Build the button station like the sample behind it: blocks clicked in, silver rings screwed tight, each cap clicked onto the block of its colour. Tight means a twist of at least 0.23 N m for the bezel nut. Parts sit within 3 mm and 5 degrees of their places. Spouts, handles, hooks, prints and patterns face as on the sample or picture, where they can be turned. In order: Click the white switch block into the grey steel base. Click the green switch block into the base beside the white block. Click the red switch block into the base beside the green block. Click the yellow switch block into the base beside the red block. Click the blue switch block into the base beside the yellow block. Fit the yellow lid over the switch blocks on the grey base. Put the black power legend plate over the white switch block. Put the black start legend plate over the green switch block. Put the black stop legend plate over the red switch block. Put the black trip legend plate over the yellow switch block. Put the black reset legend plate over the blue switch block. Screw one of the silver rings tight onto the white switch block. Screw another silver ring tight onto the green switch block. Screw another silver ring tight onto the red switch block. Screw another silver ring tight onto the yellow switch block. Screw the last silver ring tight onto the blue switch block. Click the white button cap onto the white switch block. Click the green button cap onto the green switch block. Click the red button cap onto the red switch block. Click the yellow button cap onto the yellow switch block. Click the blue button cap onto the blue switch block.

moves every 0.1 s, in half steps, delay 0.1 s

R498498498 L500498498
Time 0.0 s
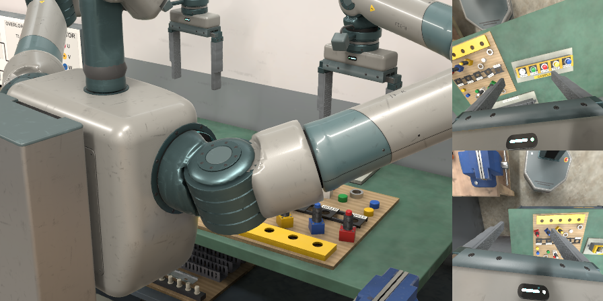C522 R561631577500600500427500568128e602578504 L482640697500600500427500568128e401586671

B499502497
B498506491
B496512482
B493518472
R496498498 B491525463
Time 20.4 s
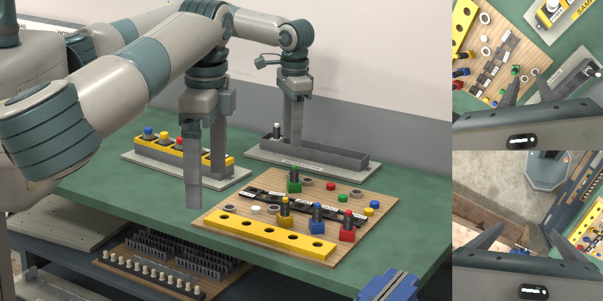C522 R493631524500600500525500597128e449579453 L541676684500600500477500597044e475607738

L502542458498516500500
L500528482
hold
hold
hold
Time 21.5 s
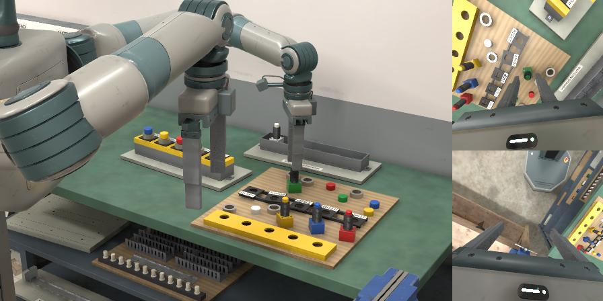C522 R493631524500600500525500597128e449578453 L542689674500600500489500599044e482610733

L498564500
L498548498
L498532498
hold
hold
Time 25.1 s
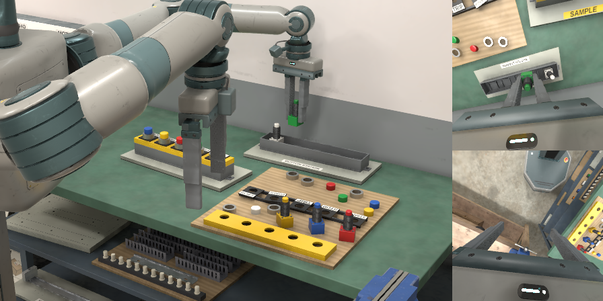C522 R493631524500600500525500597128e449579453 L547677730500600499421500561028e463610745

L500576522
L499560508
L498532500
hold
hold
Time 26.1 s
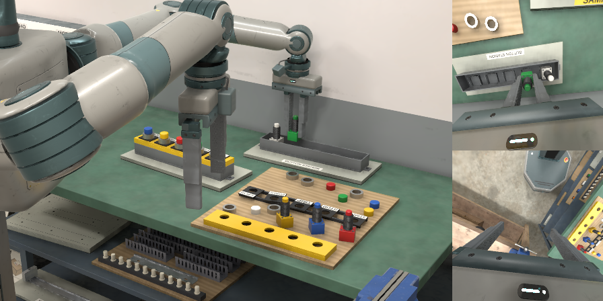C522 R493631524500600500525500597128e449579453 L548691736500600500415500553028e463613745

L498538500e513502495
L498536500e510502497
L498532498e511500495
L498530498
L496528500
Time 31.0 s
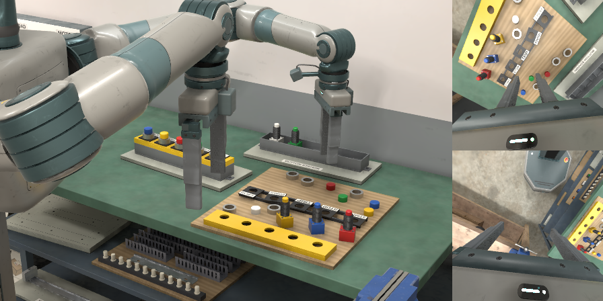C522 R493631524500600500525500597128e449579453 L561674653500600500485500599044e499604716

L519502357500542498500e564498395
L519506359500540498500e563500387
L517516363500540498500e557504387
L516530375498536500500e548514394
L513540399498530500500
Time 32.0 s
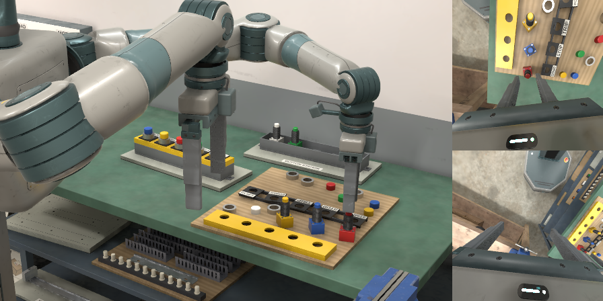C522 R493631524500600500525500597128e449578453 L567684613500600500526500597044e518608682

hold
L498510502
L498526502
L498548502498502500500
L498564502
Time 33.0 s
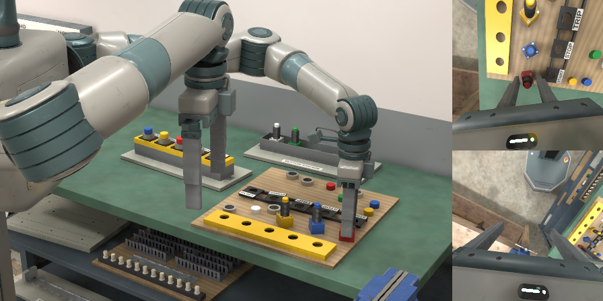C522 R493631524500600500525500597128e449578453 L567700613500600500527500596044e518617682

hold
hold
L498498500500500500460
L498498500500500500460
L498496500500500500460
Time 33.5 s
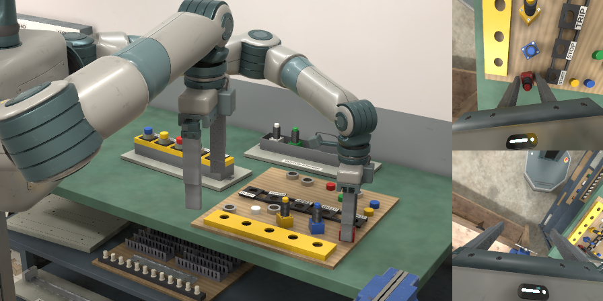C522 R493631524500600500525500597128e449578453 L567701613500600500527500596029e518617682

L498496500500500500490
L498496500500500500490
L498498500500500500490
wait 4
L498478502e503486494
Re504500502 L498456502e502474498
L498420502e502458504
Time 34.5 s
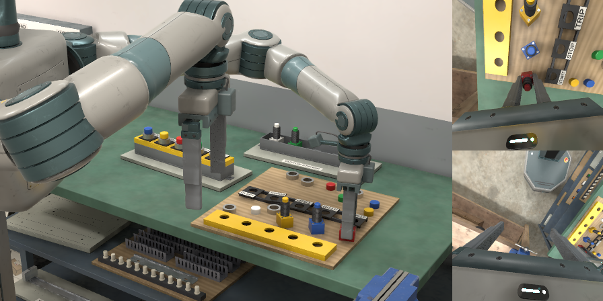C522 R493631524500600500525500597128e449578453 L567700613500600500527500596028e518617681

Re502502502 L495396506500502500500e497450506
L496380520500510500500e495442514
L494384538500518500500
L494418566500530500500
L492456588500540500500
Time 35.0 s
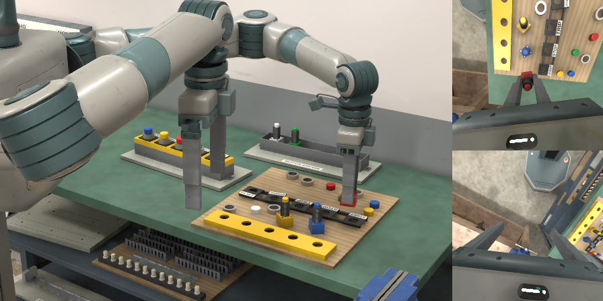C522 R493631524500600500525500597128e449578453 L567679617500600499533501594028e516606685

L492486604502546502500
L492496610500550500500
L492498610500550500500e463502571
L490498610500550500500
L490498608502550500500
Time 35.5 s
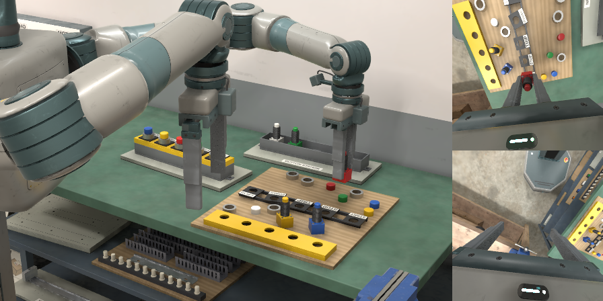C522 R493631524500600500525500597128e449578453 L566676638500600499562501578028e509605701

L490498608502550500500
L492498608502550500500
L492498608500550500500
L492496608500550500500e457502554
L492496608500550500500
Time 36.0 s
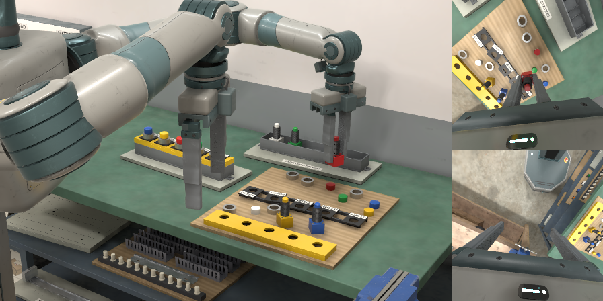C522 R493631524500600500525500597128e449578453 L564676661499600500586501551028e500606715

L492496608502550500500
L490498608502550500500
L490498608502550500500
L492498608500550500500
L492496608500550498500
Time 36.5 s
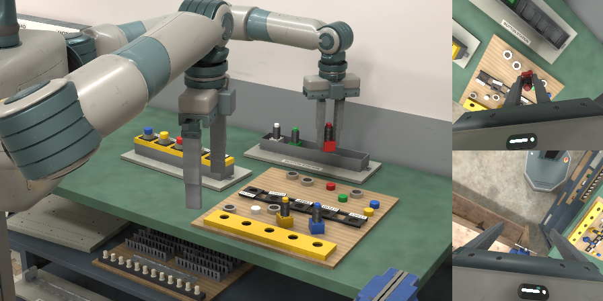C522 R493631524500600500525500597128e449578453 L563676686499600500599501514028e489608727

L492496608500550498500e463500533
L490496608502550498500
L490496606502550500500
L490498606502550500500
L492498606500552500500
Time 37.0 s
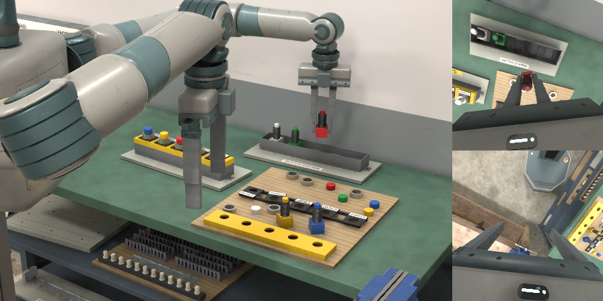C522 R493631524500600500525500597128e449578453 L562676706500600500598501481028e482608733

L492502608500552500500
L492510604500548500500
L493540580502538500500
L493572552502524498500
L496580524502514498500e502520502
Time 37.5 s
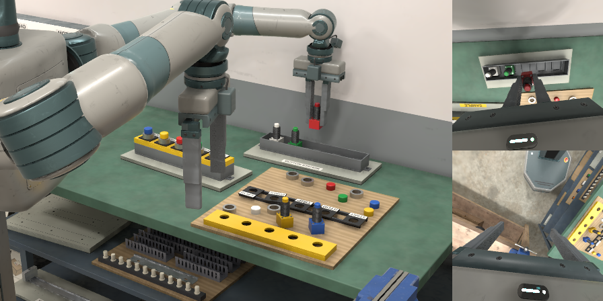C522 R493631524500600500525500597128e449578453 L560682727499600500586501449028e476611738

L497564510e504514498
L498536502e506506497
hold
hold
hold
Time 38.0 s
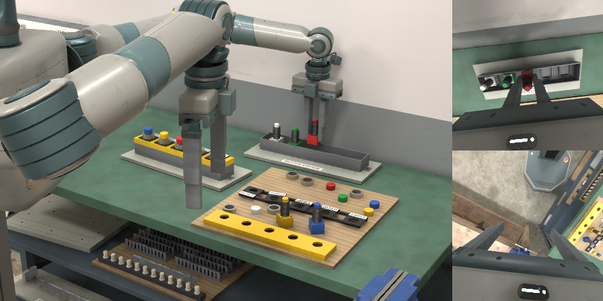C522 R493631524500600500525500597128e449578453 L560691729500600501585501447028e476613738

hold
hold
L498496498
L498494496
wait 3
L496510498498500500500
L496524498
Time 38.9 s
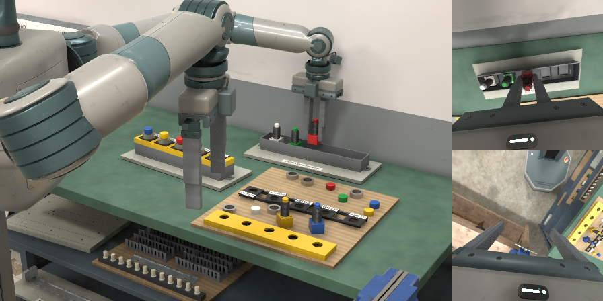C522 R493631524500600500525500597128e449578453 L560690729500600501585501447028e476613738

L496536498
L498540498
L498538498
L498532498
L496530498
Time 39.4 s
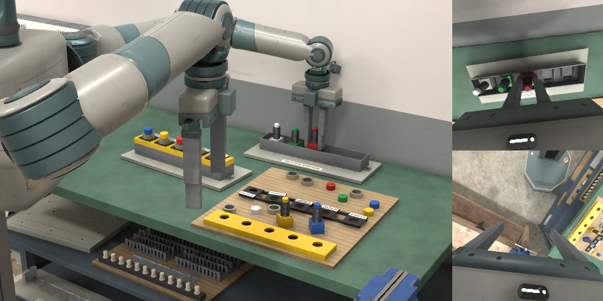C522 R493631524500600500525500597128e449578453 L560698728500600500585500447028e477615737

L498528498
L498534500
L498540500
L498544500
L498542500
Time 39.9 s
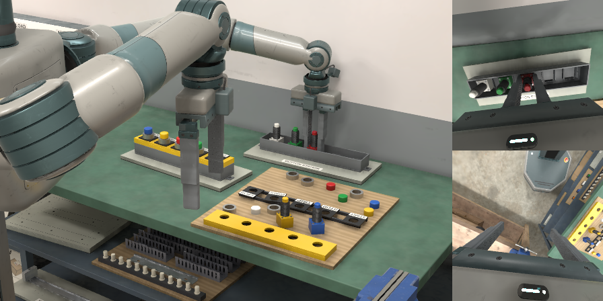C522 R492631524500600500525500597128e449578453 L560700728500600500585500447028e478616736

L498530500
L498516500
L498502500
L498492500
L498490500
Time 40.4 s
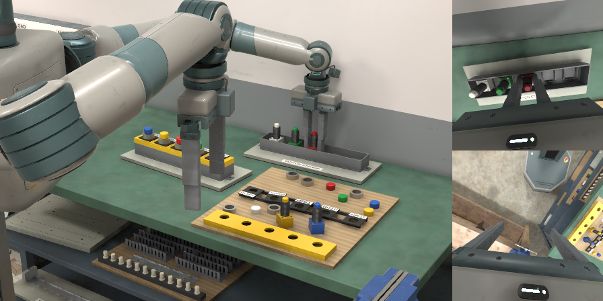C522 R493632524500600500525500597128e449578453 L560700728500600500585500447028e477616737

hold
L498490498
hold
hold
L496496498500500500500
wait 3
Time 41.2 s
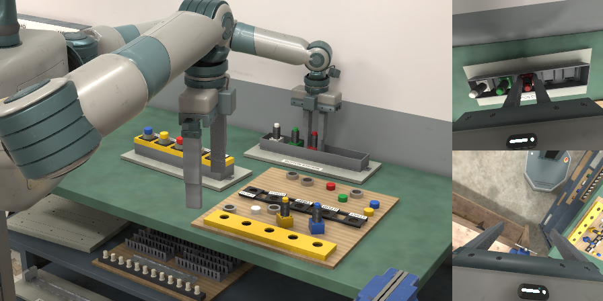C522 R493631524500600500525500597128e449578453 L560700728500600500585500447028e476616737

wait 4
L496496500500500500510
L496496500500500500509
hold
L498484498
L500464498
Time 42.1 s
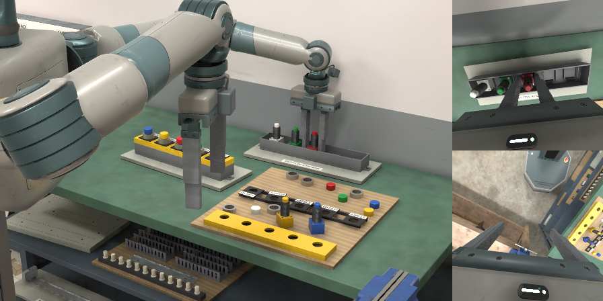C522 R493631524500600500525500597128e449578453 L560699729500600500585500447037e476616738

L500432496
L498402498
L492388477500496500500
L483392446500488502507
L474416409500478502500
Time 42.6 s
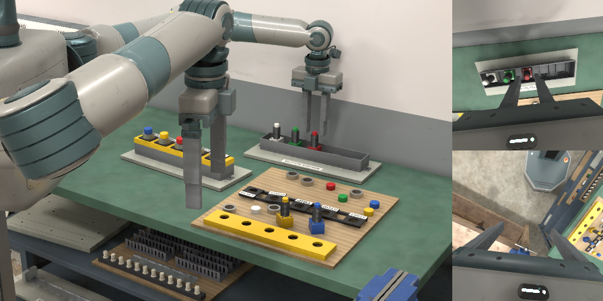C522 R493631524500600500525500597128e449578453 L560684727500600500585500448037e475613738

L467442382500472500500e507480495
L462466368500468500500
L459482362500466500500
L459492360498464502500
L459496358498464502500
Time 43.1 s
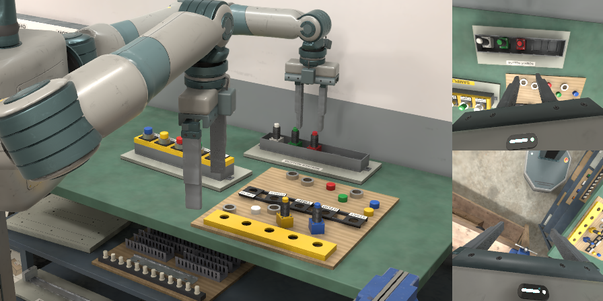C522 R493631524500600500525500597128e449578453 L553674702500600501594500467044e475609738

L459498358498466502500
L459498356498466502500e548496464
L459498358498466500500e550490460
L459498358498464500500
L459500358500464500500
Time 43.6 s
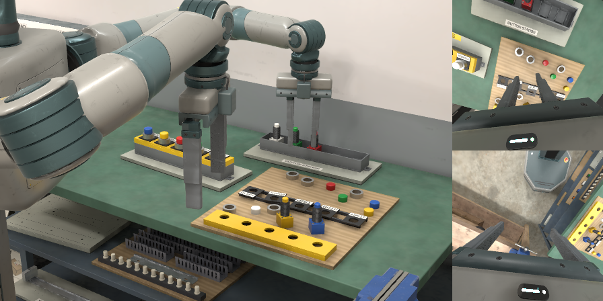C522 R493631524500600500525500597128e449578453 L546674673500600500600500492044e483608733

L459500360500466502500
L459504360500466502500e569492430
L459508360498466502500
L460520368498466500500
L465532380498470500500
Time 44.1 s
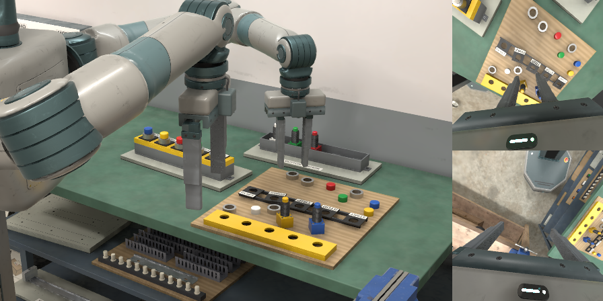C522 R493631524500600500525500597128e449578453 L538675644500600500599500517044e496607720

L472542409500476500500
L483544444
L490534475
L495520493498498500500
hold
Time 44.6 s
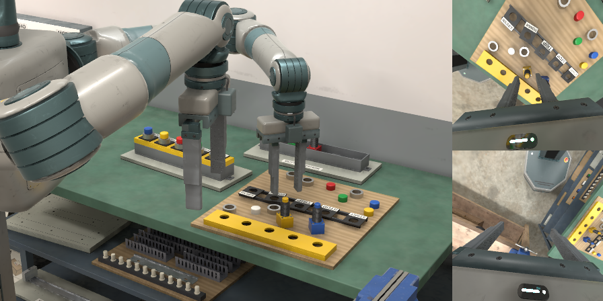C522 R493631524500600500525500597128e449578453 L534683629500600500596500529044e505610709

hold
hold
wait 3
L498500502
hold
hold
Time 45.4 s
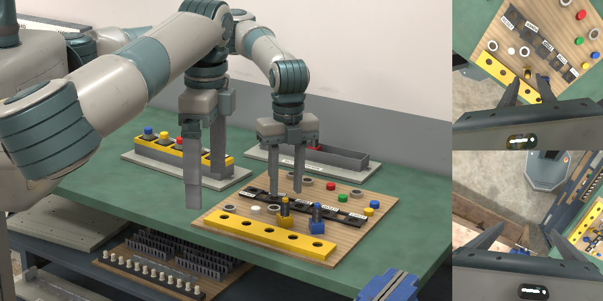C522 R493631524500600500525500597128e449578453 L533684629500600500596500529044e504610709

hold
L498500500
L498510500
L498526500
L498548500
L498564500e505528492
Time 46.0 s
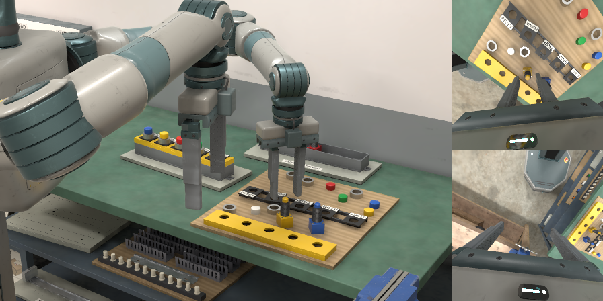C522 R493631524500600500525500597128e449578453 L534688629500600500596500529044e504613709

L498570500500502500500e505526492
L498562500e505528490
L498548500e502520496
L496532500e503520494
L498516498e502510496
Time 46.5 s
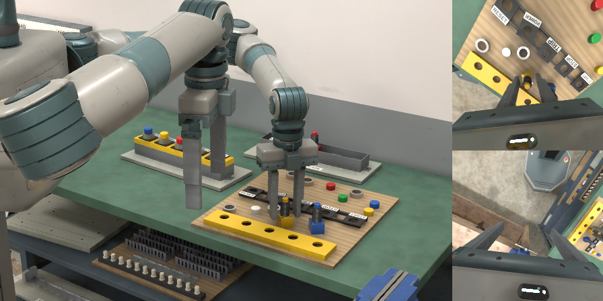C522 R493631524500600500525500597128e449578453 L534699629499600500596501529044e505617708

hold
hold
L498498500500500500460
L498498500500500500460
L498498500500500500464
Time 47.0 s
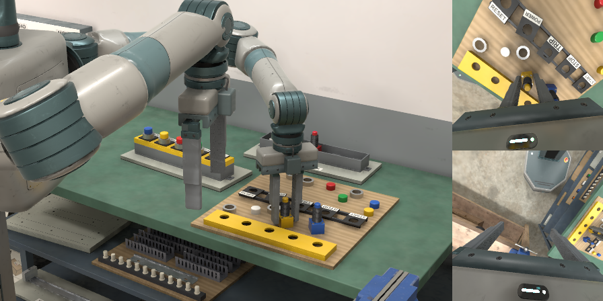C522 R493631524500600500525500597128e449578453 L534701629500600500596501528028e505618708

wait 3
L498480500
L498460502
L498426502
L500400504
L504380516500504500500
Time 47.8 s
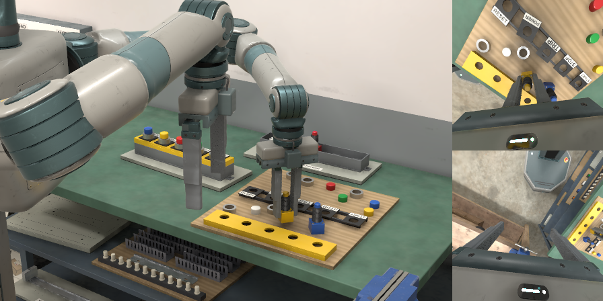C522 R493631524500600500525500597128e449578453 L534694629500600499596500529028e504614709

L511380533500510500500
L526414567502518500500e470458539
L539452596502526500500
L549484619502530500500
L552494627500534500500
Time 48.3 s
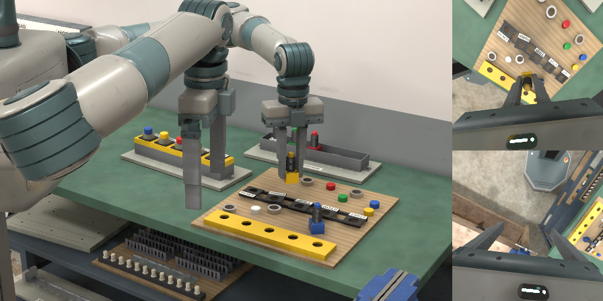C522 R493631524500600500525500597128e449578453 L538676638500600500598500520028e500607715

L552498629500534500500
L552498629500534498500
L552498627500534498500e462500537
L552498627502536498500
L554496628502536498500
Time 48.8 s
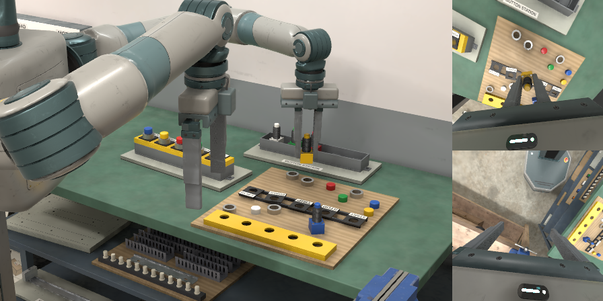C522 R493631524500600500525500597128e449578453 L549676665499600499600501496028e490608727

L552498627502536498500
L552498627500534498500
L552498629500534498500
L552496629502534498500e500500500
L552498627502536498500e509498493
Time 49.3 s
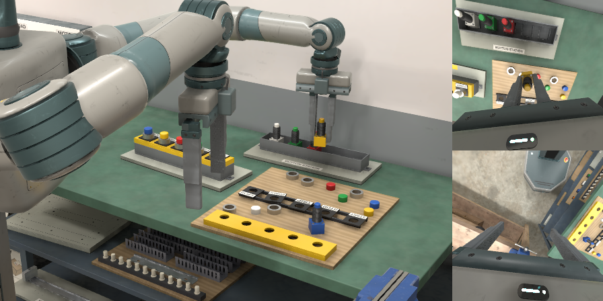C522 R493631524500600500525500597128e449578453 L561676692499600499596500471028e485609731

L553504623502534498500e515496485
L550516615502532498500
L538544588502524498500
L523570556502516498500
L510576525
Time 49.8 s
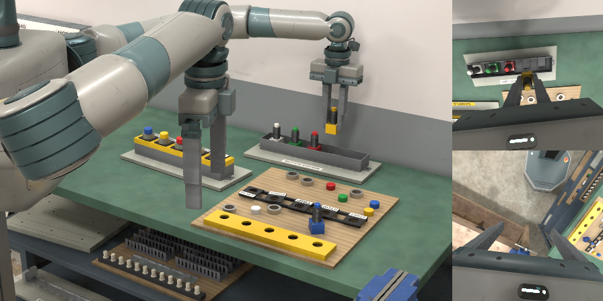C522 R493631524500600500525500597128e449578453 L571679717499600499587500450028e487610729

L503560506502504498500
L498534500
hold
hold
hold
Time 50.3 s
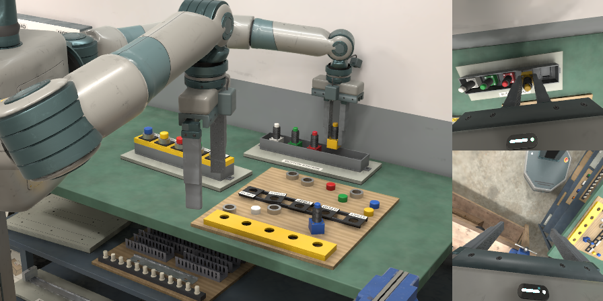C522 R493631524500600500525500597128e449578453 L573690721500600500585500447028e488614728

hold
hold
L498496496
hold
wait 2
L496510498
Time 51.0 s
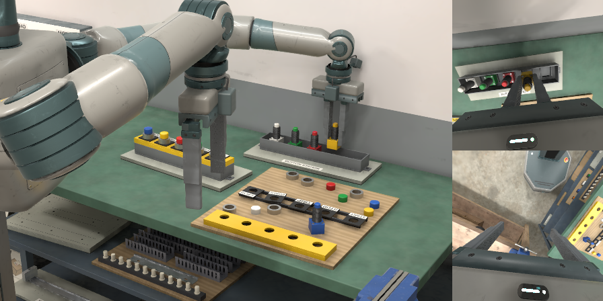C522 R493631524500600500525500597128e449578453 L573690720500600500585500447028e488614728

L496524498
L496536498
L498540500
L498536500
L496532500
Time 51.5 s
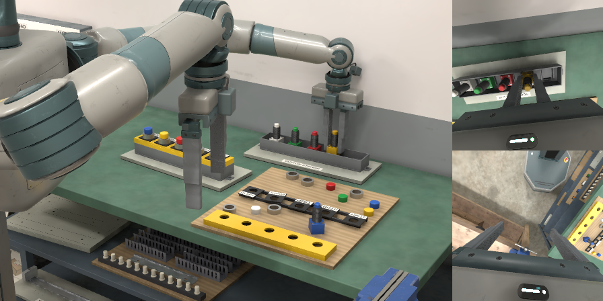C522 R493631524500600500525500597128e449578453 L573697720499600500585500447028e489617727

L496528498
L496528498
L498534498
L498542500
L498544500
